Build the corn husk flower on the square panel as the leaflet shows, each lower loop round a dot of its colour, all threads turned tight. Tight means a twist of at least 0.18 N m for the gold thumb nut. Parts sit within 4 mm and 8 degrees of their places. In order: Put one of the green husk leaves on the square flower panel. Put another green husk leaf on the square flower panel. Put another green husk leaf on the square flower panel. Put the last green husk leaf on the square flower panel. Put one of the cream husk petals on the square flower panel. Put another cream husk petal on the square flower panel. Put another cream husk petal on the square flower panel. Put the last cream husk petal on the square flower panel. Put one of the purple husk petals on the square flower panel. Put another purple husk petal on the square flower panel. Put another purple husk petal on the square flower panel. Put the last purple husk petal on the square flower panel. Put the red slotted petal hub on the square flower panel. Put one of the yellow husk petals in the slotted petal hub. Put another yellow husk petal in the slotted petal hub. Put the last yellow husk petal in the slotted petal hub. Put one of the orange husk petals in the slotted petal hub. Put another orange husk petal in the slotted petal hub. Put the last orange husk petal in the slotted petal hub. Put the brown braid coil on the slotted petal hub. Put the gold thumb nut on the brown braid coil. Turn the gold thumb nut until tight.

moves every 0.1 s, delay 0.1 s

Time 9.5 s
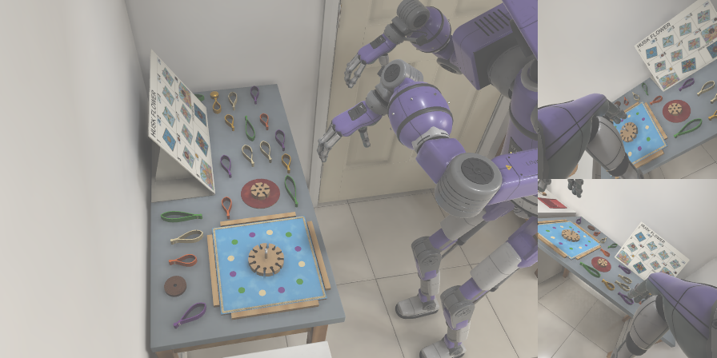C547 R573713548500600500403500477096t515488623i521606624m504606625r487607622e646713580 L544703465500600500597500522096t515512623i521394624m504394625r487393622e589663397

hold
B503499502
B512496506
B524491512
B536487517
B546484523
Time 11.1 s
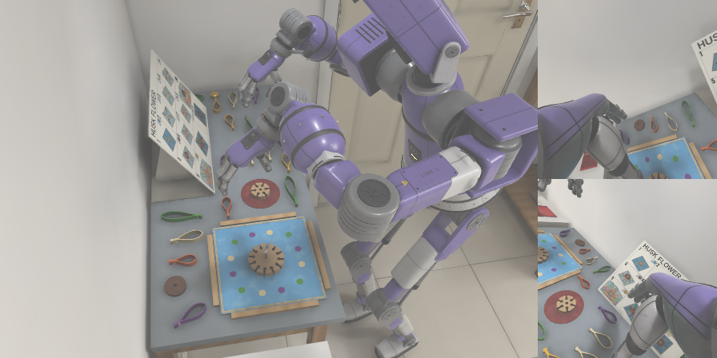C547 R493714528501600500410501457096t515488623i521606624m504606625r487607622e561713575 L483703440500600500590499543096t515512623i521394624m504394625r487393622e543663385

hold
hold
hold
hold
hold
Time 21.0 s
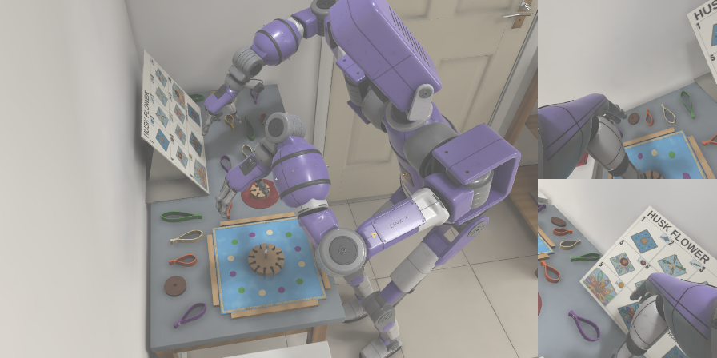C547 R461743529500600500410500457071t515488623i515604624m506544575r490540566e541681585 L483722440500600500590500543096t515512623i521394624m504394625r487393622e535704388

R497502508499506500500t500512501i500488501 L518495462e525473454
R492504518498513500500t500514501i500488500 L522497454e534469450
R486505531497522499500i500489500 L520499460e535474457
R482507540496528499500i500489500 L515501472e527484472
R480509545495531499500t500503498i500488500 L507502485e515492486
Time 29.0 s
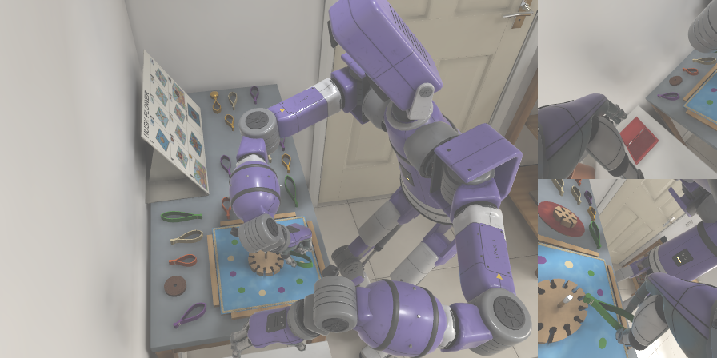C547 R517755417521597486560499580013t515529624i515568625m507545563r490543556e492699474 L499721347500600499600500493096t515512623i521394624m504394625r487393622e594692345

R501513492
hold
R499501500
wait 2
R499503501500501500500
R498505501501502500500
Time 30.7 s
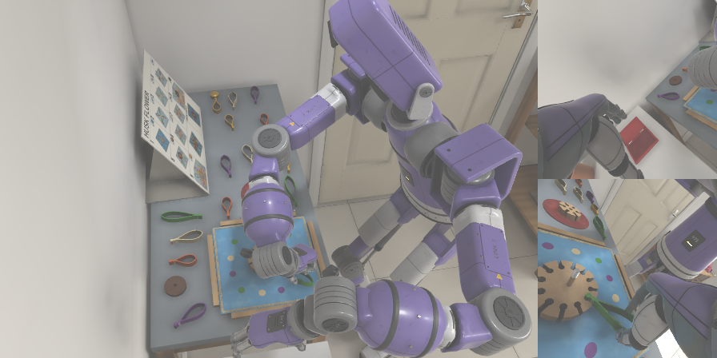C547 R517767413507600495560500580013t515529624i515568625m507545563r490543556e500703463 L499721348500600499600500493096t515512623i521394624m504394625r487393622e594692345

R501508500e505509496
R501506500e503511500
R500504500
hold
hold
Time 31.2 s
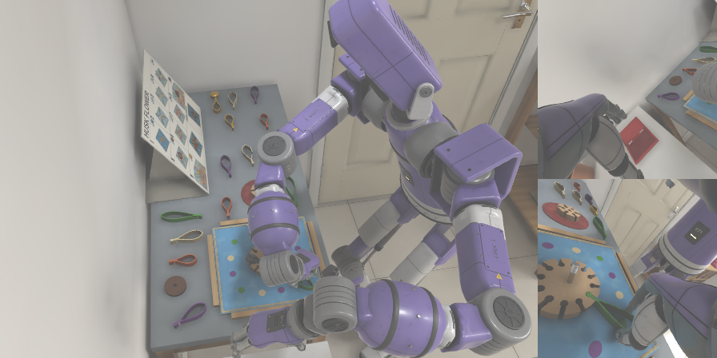C547 R517771413502600499560500580013t515529624i515568625m507545563r490543556e503706461 L499721348500600499600500493096t515512623i521394624m504394625r487393622e594692345

R499499500497501498500
R498497500495502496500
R498499501496502496500
R500501500498501498500
R501502500499500499500
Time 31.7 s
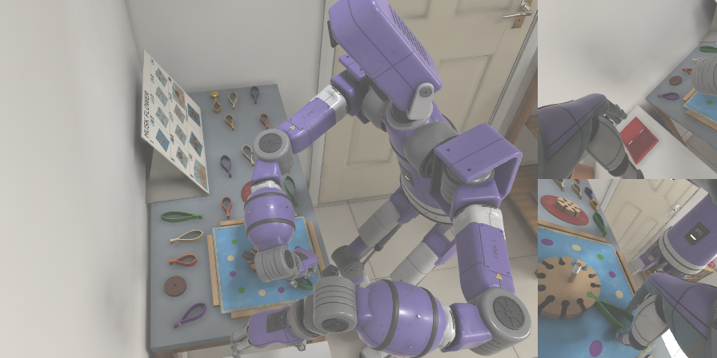C547 R517770413506600494561501579013t515529624i515568625m507545563r490543556e501707464 L499721348500600499600500493096t515512623i521394624m504394625r487393622e594692345

hold
R500500500
hold
Rt500506499i501493499
Rt500502500i500498500
Rt500499500i500501500
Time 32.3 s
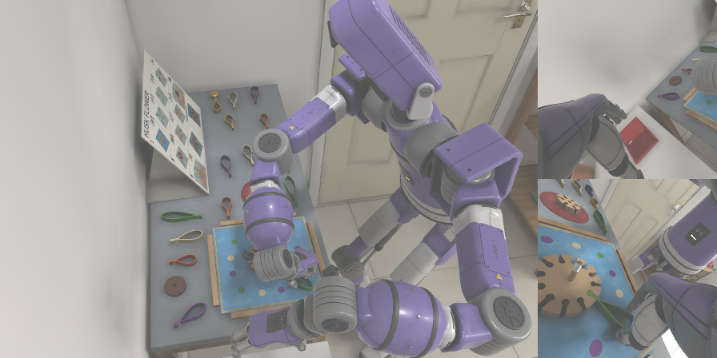C547 R517770412507599493561501579013t515529624i515568625m507545563r490543556e501707464 L499721348500600499600500493096t515512623i521394624m504394625r487393622e594692345

Rt500499500
Rt500498500i500502500
Rt500498500i500502500
Rt500498500i500503500
Ri500502500
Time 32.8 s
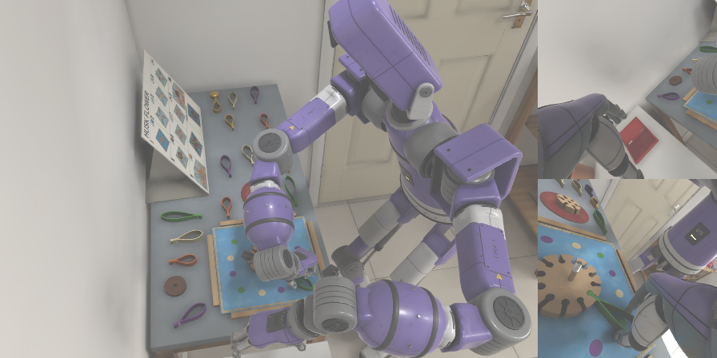C547 R517770412507599493561501579016t515526624i515570625m507545563r490543556e501707464 L499721348500600499600500493096t515512623i521394624m504394625r487393622e594692345

hold
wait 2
R500496500
R500492500
R500487500t500498500i500499500m500499504r500499504
R499483501t500496500i500501500m500498507r500498506
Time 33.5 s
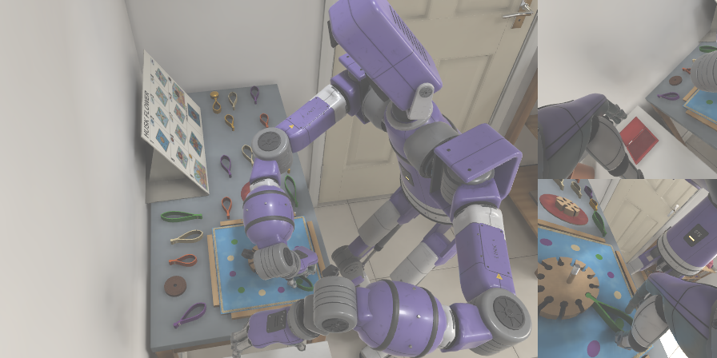C547 R517768413507599493561501579019t515525624i515572625m507545563r490543556e500706464 L499721348500600499600500493096t515512623i521394624m504394625r487393622e594692345

R493482504501499500500m500499509r500498506
R484484509502497501500i500501500r500499505
R470490518502493503500m500501504r500500504
R457495526503490505500r500500503e487476512
R450497530504489506500m500500502e487471513
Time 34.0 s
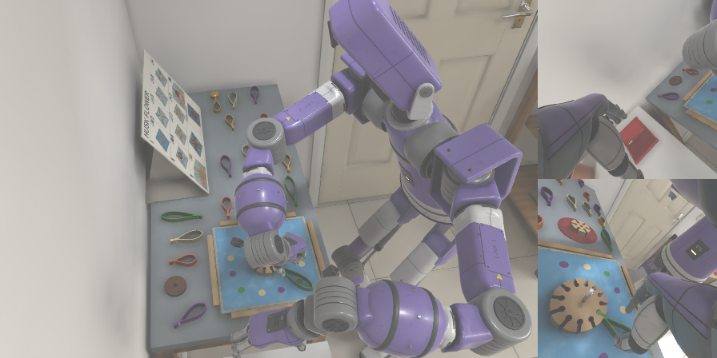C547 R508761419504600496555501583022t515521624i515573625m507544573r490540565e497701467 L499721348500600500600500493096t515512623i521394624m504394625r487393622e594692345

R448497531504489506500e489477515
R449498531504488506500e491480515
R447498532504488507500e492482516
R448499532503489507500
R449500531502489507500
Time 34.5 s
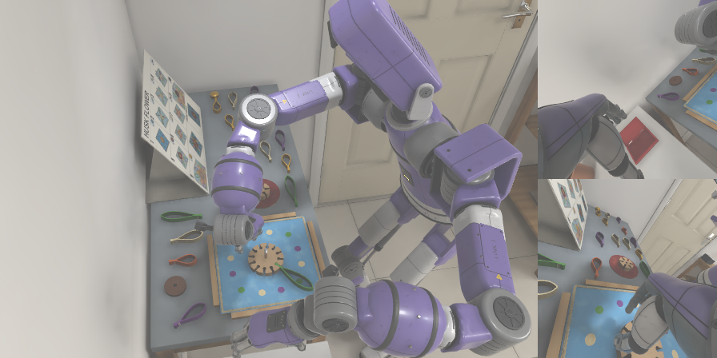C547 R479759436493600502536501593022t515521624i515573625m507543574r490540566e491689475 L499720348500600500600500493096t515512623i521394624m504394625r487393622e594693345

R449502531502488507500
R449502532502488507500
R449502532502489507500
R448502532502489508500
R449503531501488508500
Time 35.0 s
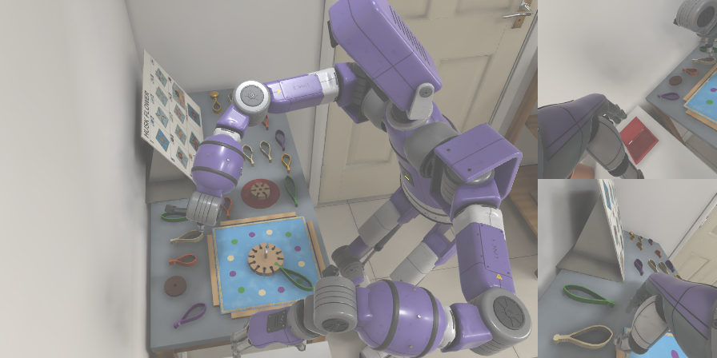C547 R453760452482598503517500598022t515521624i515573625m507543574r490540566e487686486 L499721348500600499600500493096t515512623i521394624m504394625r487393622e594692345

R452504530500489507500
R463507523500492506500
R476510514500494504500
R487508507
hold
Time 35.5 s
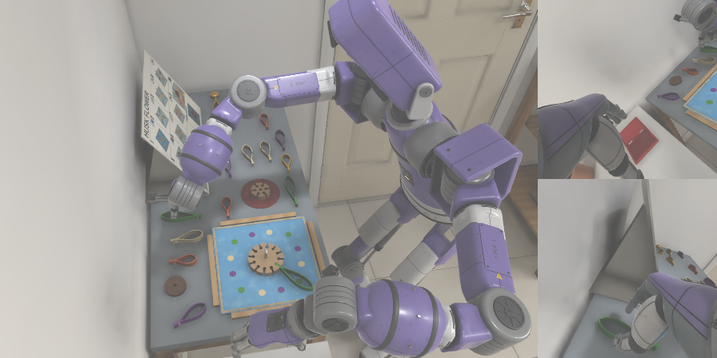C547 R430763466472596500500500600022t515521624i515573625m507543574r490540566e485687494 L499721348500600499600500493096t515512623i521394624m504394625r487393622e594692345

R500500500500500501500
hold
R500501499
R500509500
R500517501t500503500i500497500
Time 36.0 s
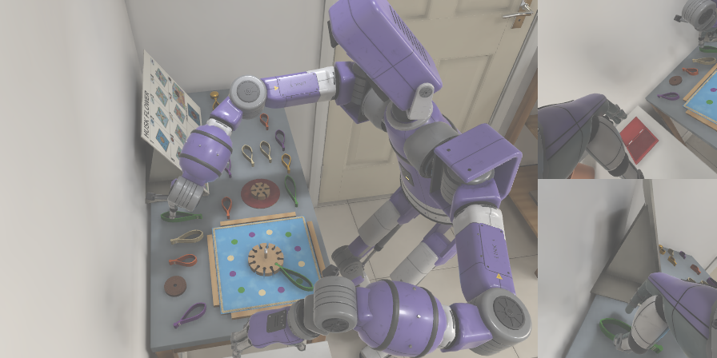C547 R430763466471596500500500600022t515521624i515573625m507543574r490540566e485688494 L499721348500600499600500493096t515512623i521394624m504394625r487393622e594692345

R500520501t500505500i500495500
R500518500i500495500
R501510500t500504500i500495500
R501503500t500504500i500495500
R500500500t500504500i500499500
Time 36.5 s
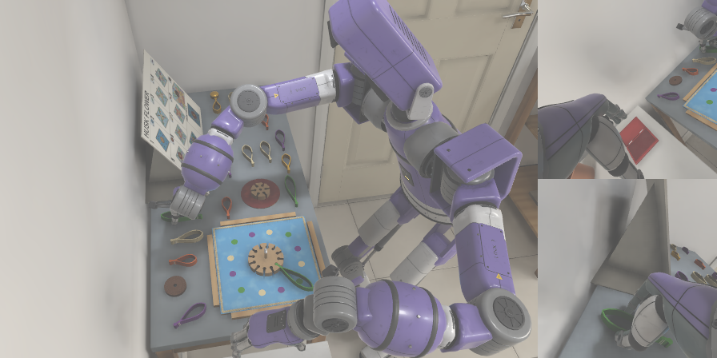C547 R430772466471596500500500600015t515526624i515568626m507543574r490540566e485693493 L499721348500600499600500493096t515512623i521394624m504394625r487393622e594692345

Rt500503499i500496499
Rt500507498i501492498m500500497r500500497
Rt500507498i501490498
R500499500t500509498m500500497r500500497
R502490499500501500500t501509498m500500497r500500497
R506480497500502501500m500500497
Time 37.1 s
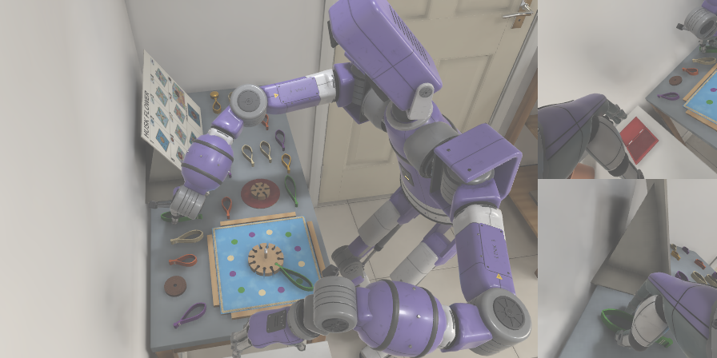C547 R430772466471596500500500600013t515527624i515566626m507543571r490540563e485693493 L499721348500600499600500493096t515512623i521394624m504394625r487393622e594692345

R520476490500508503500m500500497r500500497
R535479482500514505500m500500497r500500497
R544482477501517507500
R548486474502519508500m500500497r500501497
R551490473503521508500
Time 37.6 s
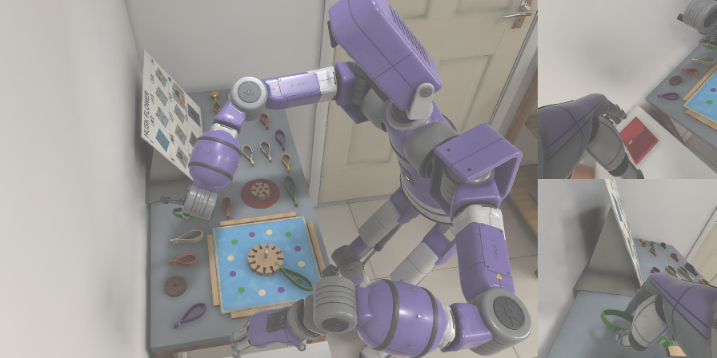C547 R441762461466594504514500599013t515527624i515566626m507544567r490540559e485686491 L499721348500600499600500493096t515512623i521394624m504394625r487393622e594692345

R551493474503521507500m500500497
R549496474504520506500m500501498r500501499
R546499475504518506500e515503465
R536506481503514505500e514502470
R522510489502509503500e509509482
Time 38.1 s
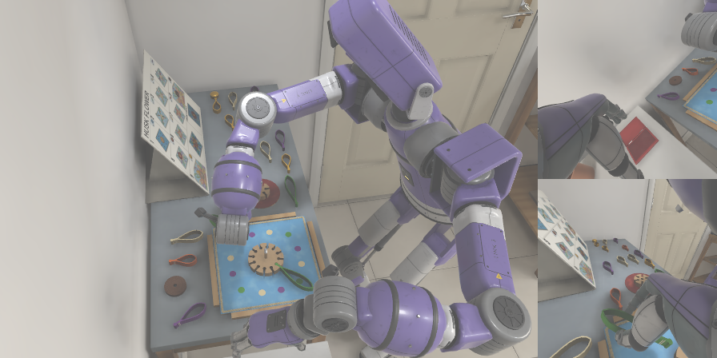C547 R469757446457587526551500586014t515527624i515566626m507544563r490542556e491688475 L499721348500600499600500493096t515512623i521394624m504394625r487393622e594692345

R509509496e504509492
R503504499
R500500500500501500500
hold
hold
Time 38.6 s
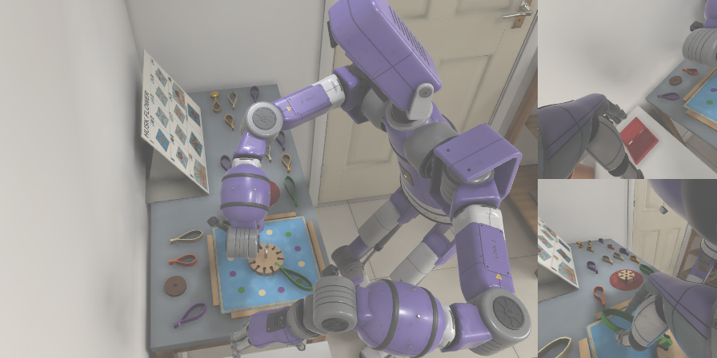C547 R475760444457585531558500581014t515527624i515566626m507545563r490542556e493690470 L499721348500600499600500493096t515512623i521394624m504394625r487393622e594692345

R499504500501499499500
R499507499501498499500
R500506499
R501504499499500499500
R499505500497500495500
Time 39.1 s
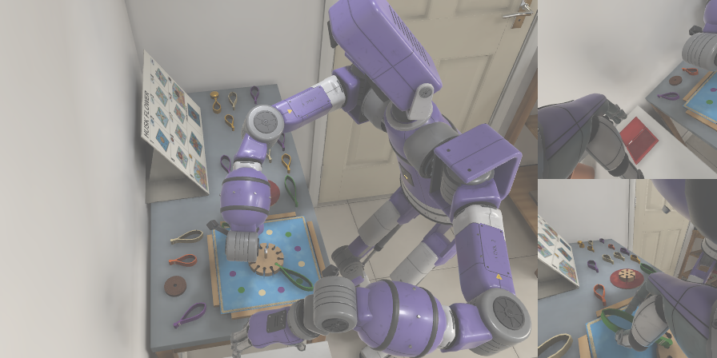C547 R475762443458585531557498582014t515527624i515566626m507545563r490542556e494692470 L499721348500600499600500493096t515512623i521394624m504394625r487393622e594692345

R497508502494500491500
R496510503493500490500
R497510503493500491500
R498510502494500493500
R498510501496500495500
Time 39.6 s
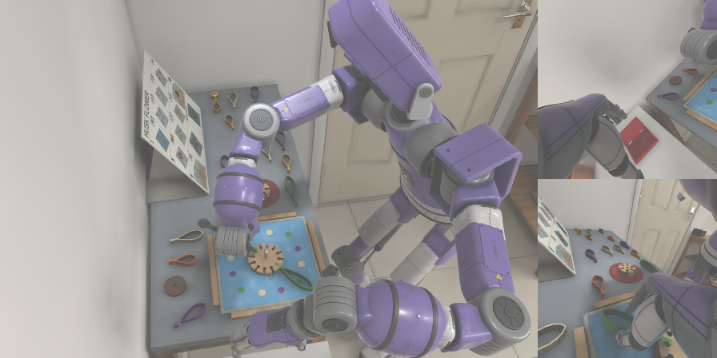C547 R474766444470593523557498582014t515527624i515566626m507545563r490542556e492694474 L499721348500600499600500493096t515512623i521394624m504394625r487393622e594692345

R499508500498500497500
R500506500
R500504500
hold
hold
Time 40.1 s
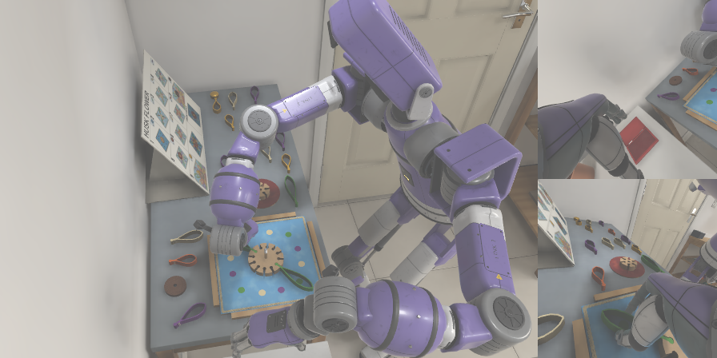C547 R474770444475595519557499582014t515527624i515566626m507545563r490542556e492696475 L499721348500600499600500493096t515512623i521394624m504394625r487393622e594692345

hold
Li499500500m500507500r500502500
Li497500500m500533494r500520501
Li495500500m501556473r501552487
Li495500500m502552457r502563457
Lm502529460r502543447
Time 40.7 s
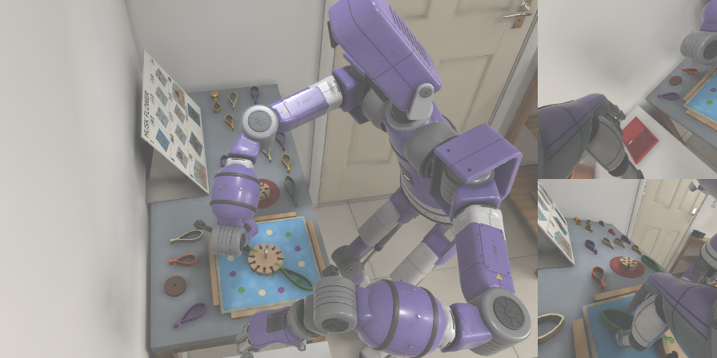C547 R474770444475595519557499582014t515527624i515567626m507545563r490542556e492696475 L499721348500600499600500493080t515512623i517395624m505440610r488431617e594692345

Lr502515460
Lm501502491r501502486
Lm500500494r500500494
Lm500500496
Lr500499497
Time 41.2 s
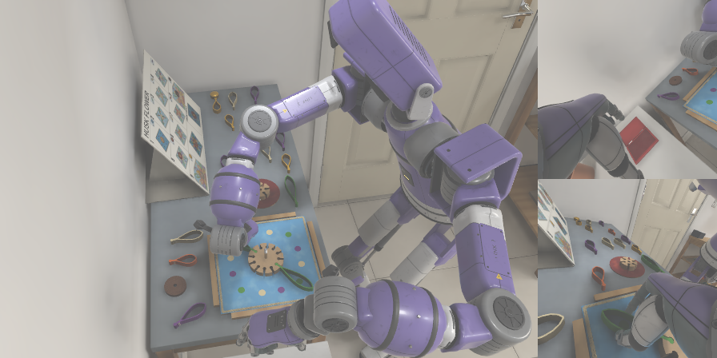C547 R474770444475595519557499582014t515527624i515567626m507545563r490542556e492696475 L499721348500600499600500493072t515512623i515395624m506456575r490460568e594692345

hold
Rt500507499i502492498r500501500 L500500501t500498501i500508502
Rt500502499i501497499 L501501511502500500500t500493502i500513502
R500500500t500499500i500501500r500499500 L502503524504499500500t500488501i500516501
R500497501t500499500r500499500 L503504539506498500500t500487501i500512500
R500492501t500498500i499502500 L505506552508497500500t500490500i500511500
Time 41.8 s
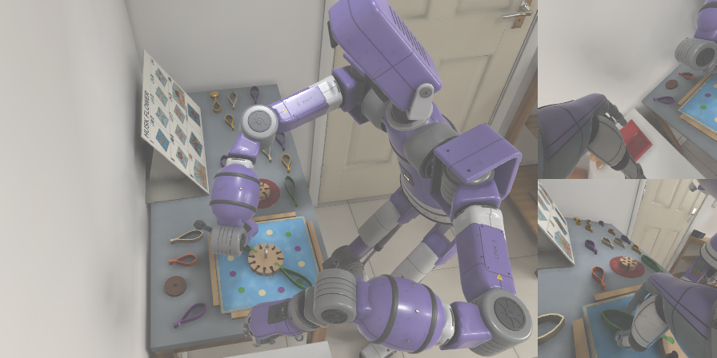C547 R474770444475595519557499582015t515526624i515567625m507545563r490543556e492696475 L499721353500600502600500493059t515507624i515407626m506457574r490460566e595693345

R500487500t500498500i500502500 L505507558508496499500i500512500
R500484500t500496500i500504500 L504508560508497499500t500497498i500512500
R497481506500498500500t500498500m500499503r500499503 L502510561507497499500t500492499i500506500e487505502
R493480514500496500500m500500506r500499505 L501511561506497498500t500489500i500505500e480503503
R485478530500493500500r500499505e488476529 L500512561505497498500t500488500
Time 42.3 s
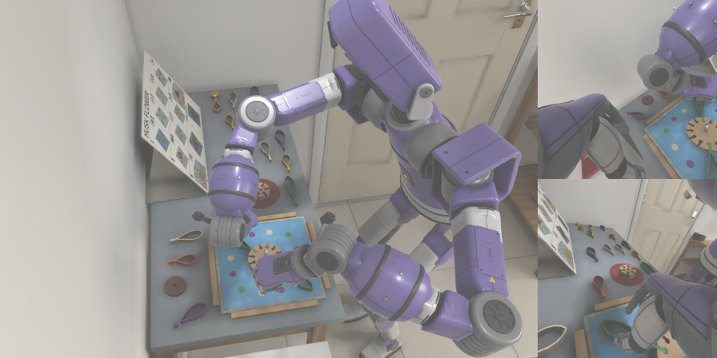C547 R473762446474595518555499583021t515522624i515572626m507544565r490541557e490691478 L502726387501599517600499500036t515492624i515424626m506457574r490460566e592696345

R478479545501489500500m499500506r500499506e488467539 L499514561504498498500t500498500i500501500
R474479554501487500500m499499505r500499505e490465547 L497516562503498497500t500493499i501510498m500500499r500500499
R475480554500487499500r500500504 L496516559502498497500t500499500i500501500m500499500r500500501
R474479555500486500500i500499500m500500502 L495517561501498497500t500496500m500500501r500500501
R474481554501486500500m500500502 L494517559500498496500t500497500i499500500m500500501r500500501
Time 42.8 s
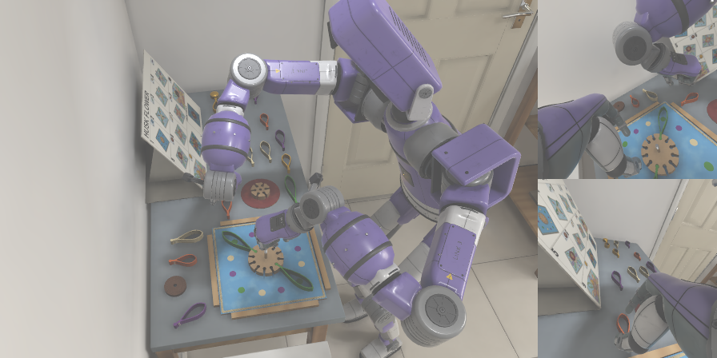C547 R461751471471595512536499593021t515522624i515573626m506543573r490540565e485676500 L501734421505597522600494504024t515482624i516430625m506456574r490460566e572701352

R474481556501486500500 L495518560500497496500t501487498i501512497m500500498r500500497
R474483554500487500500 L496518559501497497500t500499500i500499500m500500499r500500499
R474484554500487500500 L501518559501497499500t500501501e462513541
R475485554501487500500m500501500 L506518560501497500500m500500501e466513544
R480488543501489500500 L511517559501496502500r500500501e472516545
